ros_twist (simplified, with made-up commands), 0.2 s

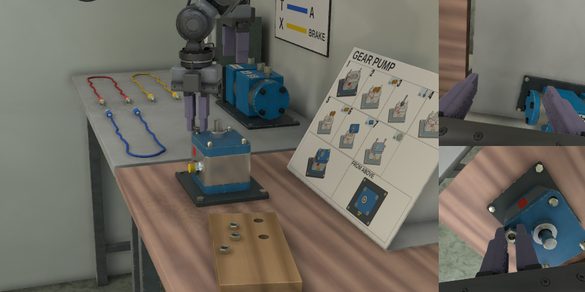R 306 5 125, 0 0 -100, 87 -49 0, 16. L 479 282 215, 0 0 -100, 0 100 0, 94. Base. Camera -37 -1259 500, 28 91 -31, 96 -29 0

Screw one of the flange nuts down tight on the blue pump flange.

right_twist: {linear: {x: 0.001, y: 0.000, z: -0.002}, angular: {x: 0.00, y: 0.00, z: -2.08}}
right_gripper: {position: 0.000}
left_twist: {linear: {x: 0.000, y: 0.000, z: 0.000}, angular: {x: 0.00, y: 0.00, z: 0.00}}
left_gripper: {position: 0.094}
cmd_vel: {linear: {x: 0.000, y: 0.000}, angular: {z: 0.00}}
